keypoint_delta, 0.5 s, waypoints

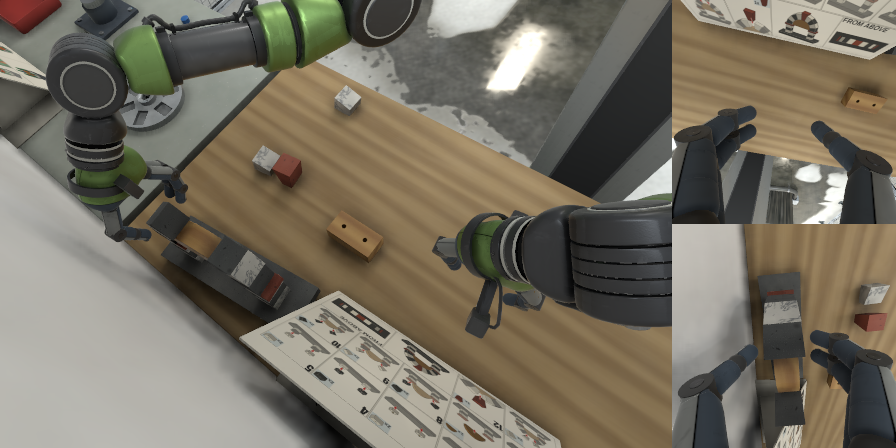R -342 518 269, 0 100 2, 51 -2 86, 57, tips 0 -38 146, 12 36 146, -12 37 146. L 124 508 147, 7 99 9, -86 1 50, 60, tips 0 39 145, 12 -38 146, -12 -38 147. Base. Camera 739, -12 91 41, 99 13 0

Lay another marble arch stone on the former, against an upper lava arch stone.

R516515604472491484474506493t500500500i500500500m500500500 L500500500504500498497500502t500500500i500500500m500500500 B500500500
